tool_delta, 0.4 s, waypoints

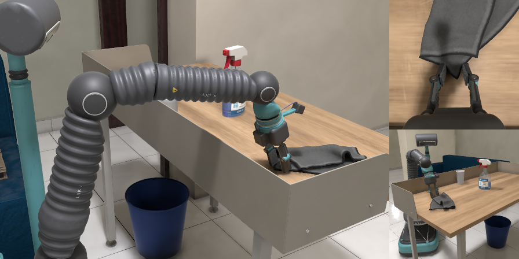R 226 553 1084, 28 94 20, 56 0 -83, 36. Camera 1322, 0 39 92, 100 -1 0

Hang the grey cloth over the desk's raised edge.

R501500498500500500481
